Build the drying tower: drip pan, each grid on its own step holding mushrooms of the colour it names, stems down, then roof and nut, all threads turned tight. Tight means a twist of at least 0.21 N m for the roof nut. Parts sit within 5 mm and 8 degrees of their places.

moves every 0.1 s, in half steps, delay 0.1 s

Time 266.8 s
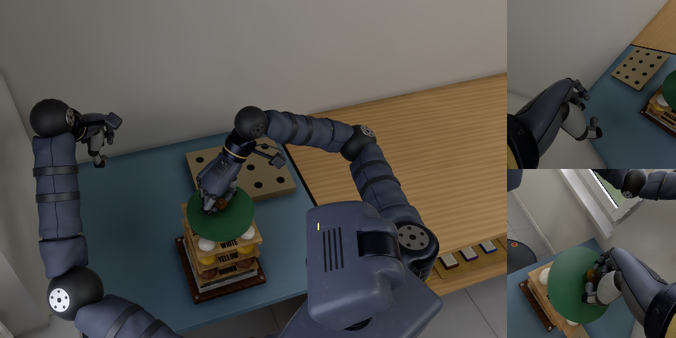C550 R497734417500600500432500427014t517527607i517567609m506544574r490540566l478540559e580718457 L434705429515599496496496400024t516480606i516426608m506457574r490460566l479461560e437705345

Rt501513493i504482490r500500497
Rt501515493i504481489m500500497r500500497l501500497
R503498499500504500500t502517493i503480490m500500497r500500497
R506496499500522500500t502517493m500500497r500500497l500500498
R508496498499540502500m500500497r500500497l500500498
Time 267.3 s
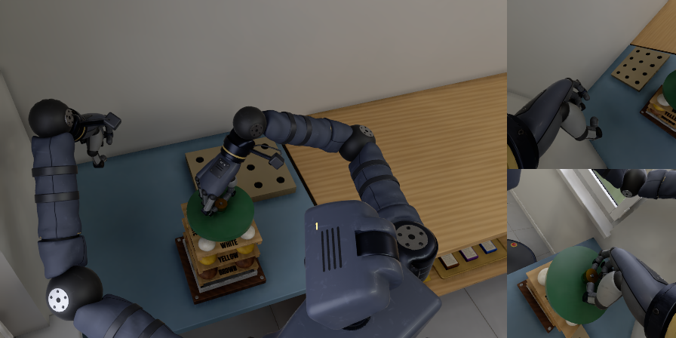C550 R496735417501600500429500429011t516528605i520564607m506544570r490540562l479540556e581717458 L434706429515599496496496400024t516480606i516426608m506457574r490460566l479461560e437705345

R508498498499530502500t504517493m500500497r500500497l500501498
R507498497
Rm500500497r500501497l500501498
hold
R508498495502504501500t507514493i501483491m500500497l500501498
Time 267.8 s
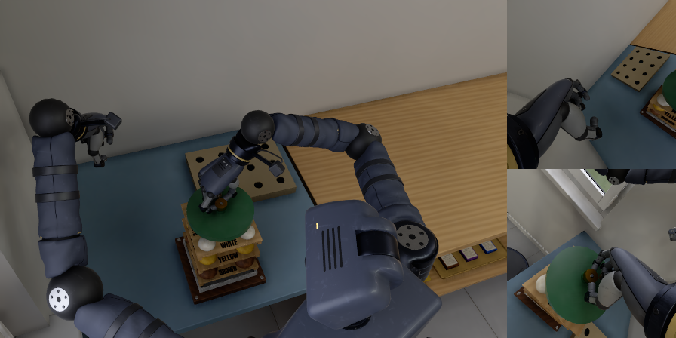C550 R496735418500600499418500442010t514529606i520564607m506544565r490540558l478541553e584717458 L434706429515599496496496400024t516480606i516426608m506457574r490460566l479461560e437705345

R507498497500518500500m500501498r500501499
R506498499500530500500i502484492
R507498497500538500500t507513494i503484493r499501499
R506498494502538501500r499501499e515482502
R506498494502524501500r499502499
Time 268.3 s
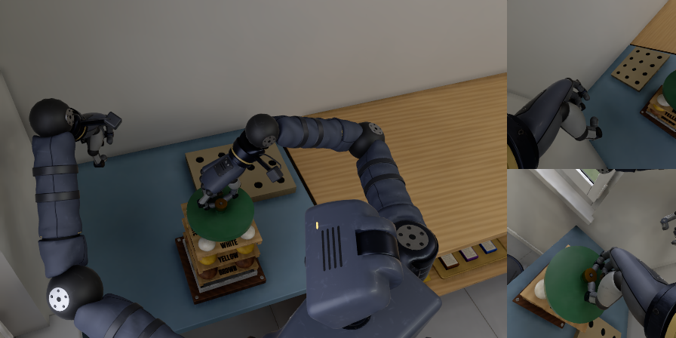C550 R496735418500600500407500462010t514530606i518564608m506545563r490542556l478542551e587714459 L434706429515599495496496400024t516480606i516426608m506457574r490460566l479461560e437704345

Rt507512494i503487493
Rt506509496i502490495
Rt505508497i501491496
Rt503505497i500493497
Rt501501499i501497499
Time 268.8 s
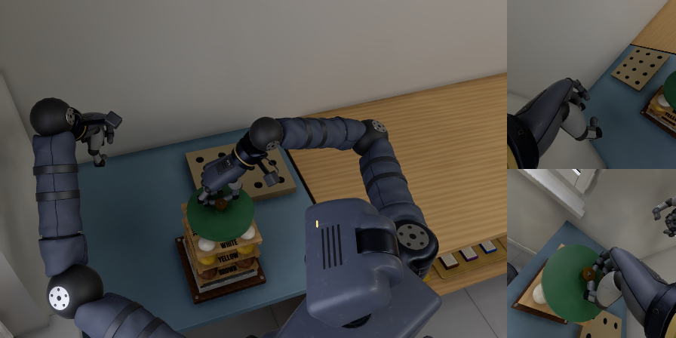C550 R496735419500600500405500469007t516532606i518562607m506545563r489543556l478542551e587714459 L434706430515599495496496400024t516480606i516426608m506457574r490460566l479461560e437704345

Rt500499500i501500500
Rt501497500i501501499
Rt501496499i501501499
Rt501495501i500502499
Rt501488501i499511499m500499505r500498504l501498502
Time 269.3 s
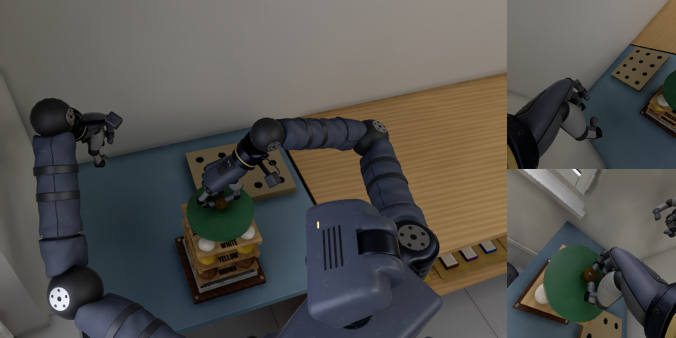C550 R497735418500600500405500469014t515527606i518567608m506545563r489543556l478542551e587714459 L434705429515599496496496400024t516480606i516426608m506457574r490460566l479461560e437704345

Rt500487500i498512499m500499506r500499503l500499503
Rt500493499i498508499m500500506r500498507l501498506
Rt500499499i499501500m500500506r500500504
Rm500499505r500500502l500500503
Rr500500502l500500502
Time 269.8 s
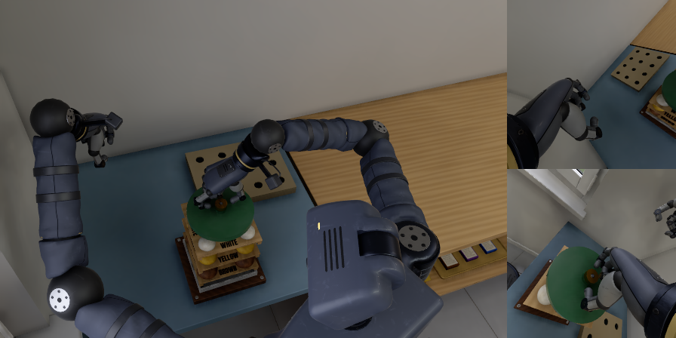C550 R497734418500600500405500468028t516517606i516577607m506544572r490541563l479539557e587714459 L434705429515599496496496400024t516480606i516426608m506457574r490460566l479461560e437704345

Rm500500502
R500500500r500500502
Rr500500502l501500501
hold
Rr500499501
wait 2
R498500499
hold
R500500500
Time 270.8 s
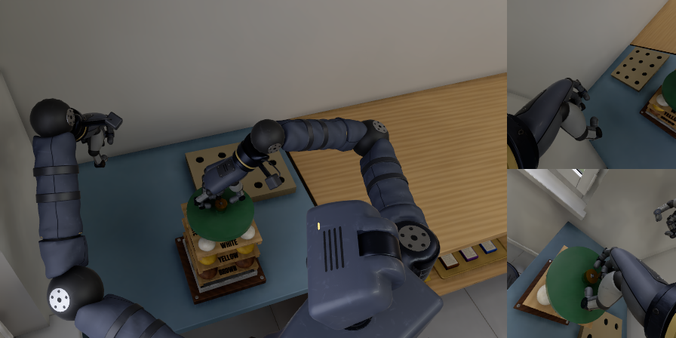C550 R497735417500600500405500469028t516518606i516576607m506544574r490540566l479539559e587714459 L434705429515599496496496400024t516480606i516426608m506457574r490460566l479461560e437704345

hold
R501498498500496500500t499493508i499505508
R501494498500488500500t499492509
R500488500500478500500i499506507
R500482500500470500500
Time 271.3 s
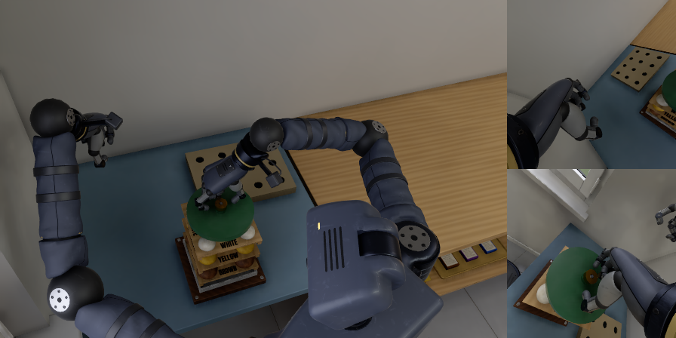C550 R497733417499600500408500460038t515510615i515582616m506544574r490540566l479539559e586714458 L434705429515599496496496400024t516480606i516426608m506457574r490460566l479461560e437704345

R501480498500464500500i500502501
R501482498500462500500
R501486498499462497500
R499484497500462500500
R499486497500468500500
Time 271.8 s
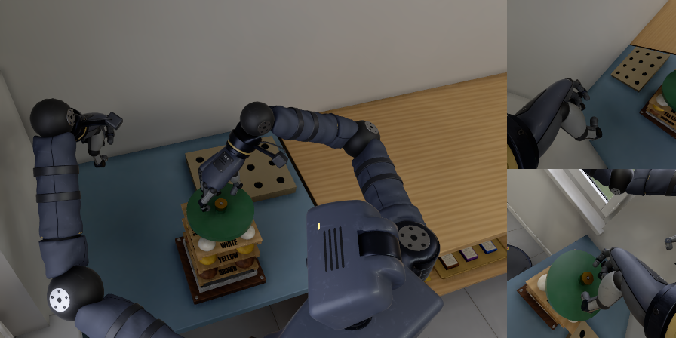C550 R497728417500600500428500431039t515510615i515584617m506544574r490540566l479539559e580714458 L434705429515599496496496400024t516480606i516426608m506457574r490460566l479461560e437704345

R502490497500476500500
R501492498500484500500
hold
hold
hold
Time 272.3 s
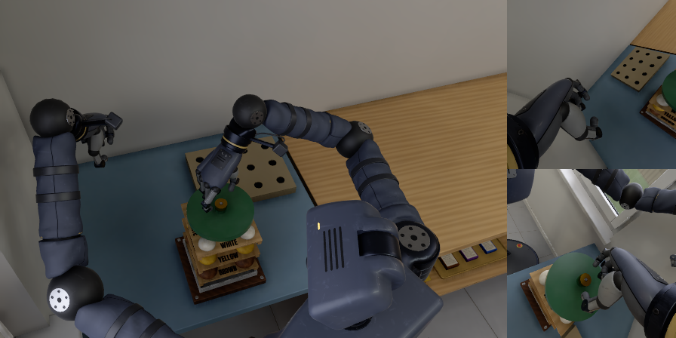C550 R497727417500600500437500422039t515510615i515584617m506544574r490540566l479539559e577714457 L434705429515599496496496400024t516480606i516426608m506457574r490460566l479461560e437704345

Rt500499501i500501501m500500501
Rt501495504i502506505m499501511
Rt501488508i504514508m498513534
Rt497483507i505518506m499543547
Rt500485503i506513502m501557536
Rt502492500i505505500m502542514
Rt501496499i503501500m501524501
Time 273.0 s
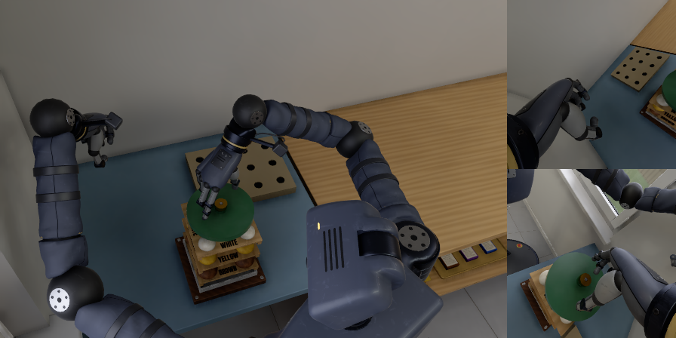C550 R497727417500600500437500422094t514490624i522605624m506592626r490540566l479539559e577714457 L434705429515599496496496400024t516480606i516426608m506457574r490460566l479461560e437704345

hold
hold
Rt500508501i500492501m500490499
R500502500t500512501i500488501
Rt500515501i500489500m500489500
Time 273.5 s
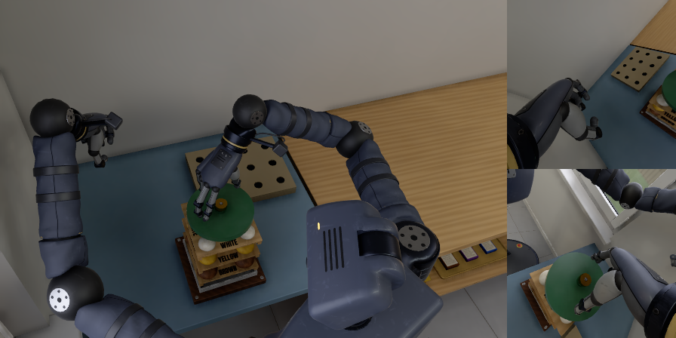C550 R497727417500600500437500422092t515493624i523600626m506599625r490540566l479539559e577714457 L434705429515599496496496400024t516480606i516426608m506457574r490460566l479461560e437704345

Rt500513500i500494498m500487500
Rt500513500i500492499m500488500
Rt500513500i500488500m500488500
Rt500510500i501487500m500490500
Rt500503500i500495500m500495500
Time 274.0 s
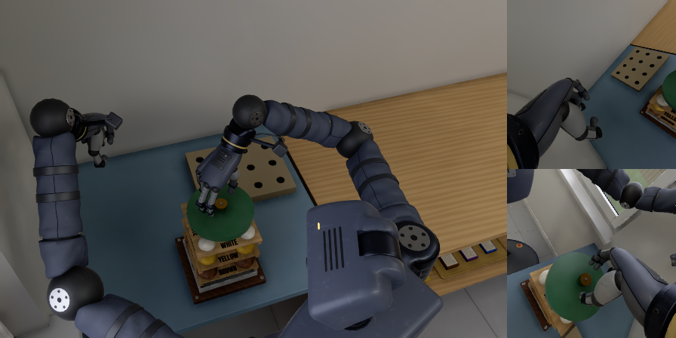C550 R497727417500600500437500422053t515514624i523583625m506581625r490540566l479539559e577714457 L434705429515599496496496400024t516480606i516426608m506457574r490460566l479461560e437704345

Rt500502500i500495500m500496500
Ri500498500m500499500
Rt501512498i500493499m500494498r500500498l500500498
Rt500503500i500498500m500498500r501500500l500499500
Rt500510498i500494499m500495499r500500498l500500499
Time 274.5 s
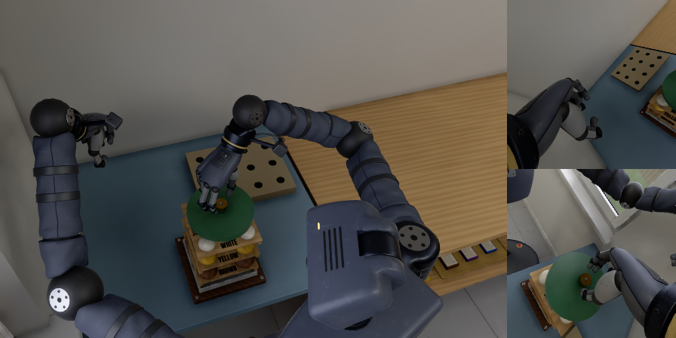C550 R497727417500600500437500422036t516522624i524574625m506573624r490540565l479539558e577714457 L434705429515599496496496400024t516480606i516426608m506457574r490460566l479461560e437704345

R500504500t499495501i500502501m500502501r500500501l500500501
R500506500
R503506499
R503508499i500501500
R500508500
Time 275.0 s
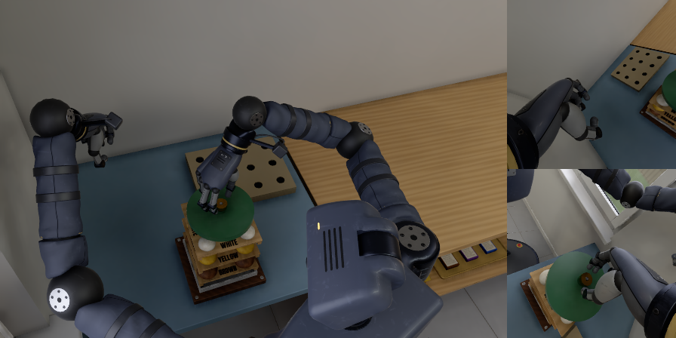C550 R497728417500600500437500422041t515519624i524575626m506575625r490540566l479539559e578715457 L434705429515599496496496400024t516480606i516426608m506457574r490460566l479461560e437704345

R500508500
R500506500
R500506500
R500506500
R500506500
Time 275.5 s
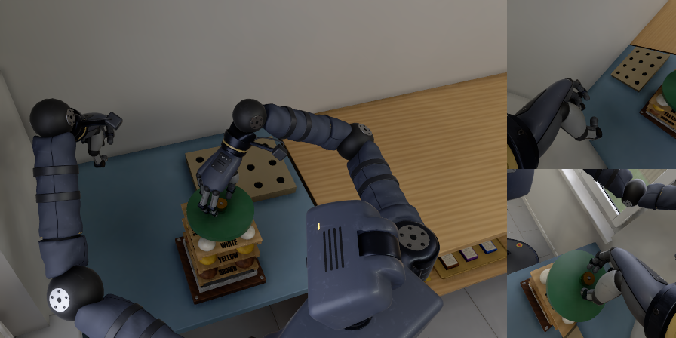C550 R497730417500600500437500422042t515518625i524575626m506575625r490540566l479539559e578716457 L434705429515599496496496400024t516480606i516426608m506457574r490460566l479461560e437704345

hold
hold
Rt500505500i500495500m500496500
Rt500506500m500495500
Rt500506500i500494500
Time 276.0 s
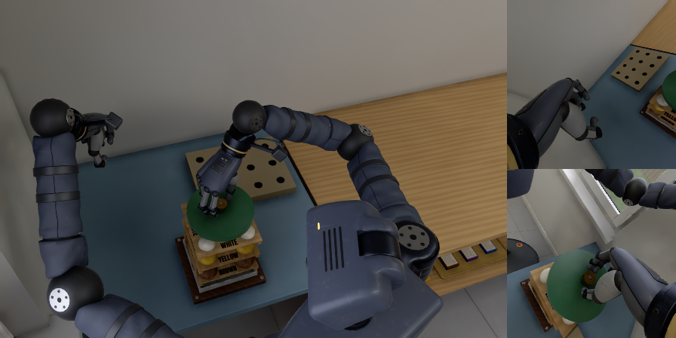C550 R497731417500600500437500422035t515522625i524572626m506572625r490540566l479539559e578717457 L434705429515599496496496400024t516480606i516426608m506457574r490460566l479461560e437704345

Rt500505500i500494500m500495500
Rt500505500i500494500m500495500
Rt500505500i500494500m500495500
Rt500500499i500499500m500495500
Rm500495500
